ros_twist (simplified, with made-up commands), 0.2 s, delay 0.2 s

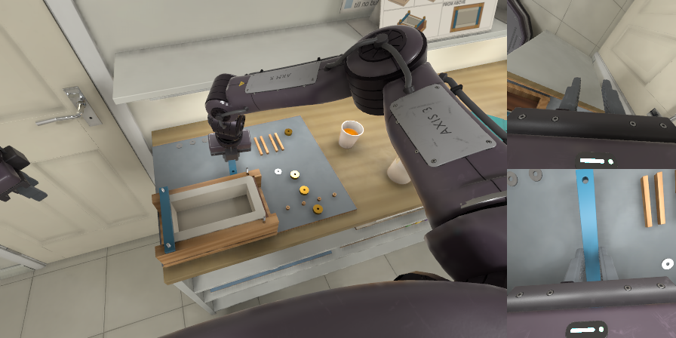R 605 -86 65, 25 -3 -97, -12 -99 0, 21. L 527 361 200, 17 0 -99, 85 51 14, 32. Base. Head -16 54. Camera 128 -18 660, 56 -16 -81, -28 -96 0

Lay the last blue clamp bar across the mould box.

right_twist: {linear: {x: 0.010, y: 0.014, z: 0.043}, angular: {x: -0.07, y: -0.51, z: 0.00}}
right_gripper: {position: 0.000}
left_twist: {linear: {x: 0.000, y: 0.000, z: 0.000}, angular: {x: 0.00, y: 0.00, z: 0.00}}
left_gripper: {position: 0.032}
cmd_vel: {linear: {x: 0.000, y: 0.000}, angular: {z: 0.00}}
head: {pan: 0.00, tilt: 0.00}
